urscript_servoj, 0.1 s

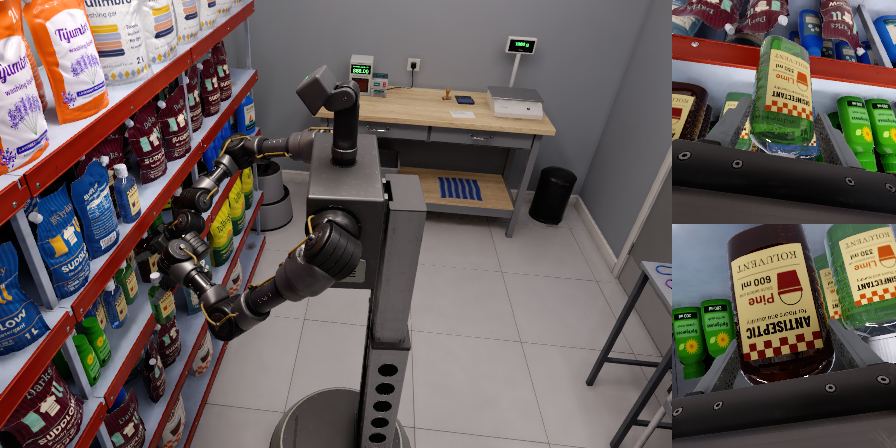R joints 73 29 -103 91 -27 -60 127, 695 -201 130, 81 -8 -58, 9 100 0, 94. L joints 38 -7 -34 83 -82 -95 108, 581 -4 119, 56 2 -83, 11 99 11, 72. Torso joints 883. Base. Camera 79 1101 1154, -1 -83 -56, -100 -1 4
servoj([1.2792, 0.5109, -1.8034, 1.5800, -0.4687, -1.0447, 2.2248]) # right
rq_move(38) # right
servoj([0.6660, -0.1271, -0.5969, 1.4413, -1.4371, -1.6565, 1.8891]) # left
rq_move(87) # left
set_torso([0.883])
set_base([0.000, 0.000, 0.0000])

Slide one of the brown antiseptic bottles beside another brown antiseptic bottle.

servoj([1.2809, 0.5140, -1.8037, 1.5896, -0.4678, -1.0517, 2.2252]) # right
rq_move(60) # right
servoj([0.6590, -0.1318, -0.5869, 1.4490, -1.4426, -1.6672, 1.8844]) # left
rq_move(106) # left
set_base([0.000, 0.000, 0.0002])
